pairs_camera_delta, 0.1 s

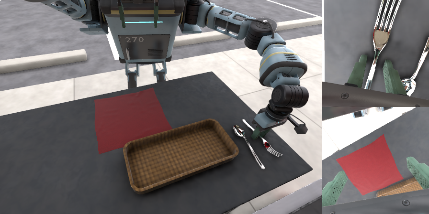R -81 -318 617, -2 70 72, 100 -5 8, 110. L 395 113 652, -2 70 71, -94 23 -25, 31. Base. Camera 552, 2 -69 -72

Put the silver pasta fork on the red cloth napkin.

R: position x=+0 y=+1 z=+0 | L: position x=+0 y=+2 z=+2 rotation rx=+0.3 ry=-0.1 rz=+0.1 | base forward=+0 left=+0 turn_left=+0.0
